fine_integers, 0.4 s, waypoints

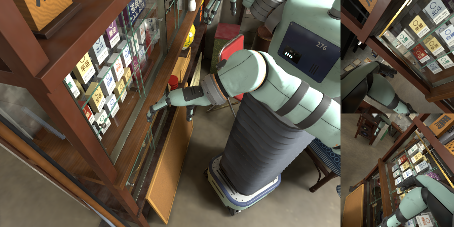R 279 -200 1394, 0 0 -100, 100 0 0, 81, tips 13 -10 103, 18 89 104, 3 90 105. L 594 33 1344, 32 -15 -94, -88 31 -35, 81, tips 13 10 103, 18 -89 104, 3 -90 105. Camera 726 304 1747, -27 -55 -79, -88 48 -4
27931,-19985,139408,-22181,-22205,9,8060,1258,-1032,10331,1784,8896,10429,337,8961,10529,59423,3338,134375,-16842,23956,-4666,8060,1268,1031,10332,1783,-8906,10425,340,-8955,10524

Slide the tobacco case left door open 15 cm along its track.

27928,-20020,139399,-22181,-22211,6,8060,1258,-1031,10331,1785,8896,10429,337,8961,10529,69343,-1533,127007,-13996,24064,-6907,8060,1268,1027,10333,1783,-8897,10428,340,-8946,10527
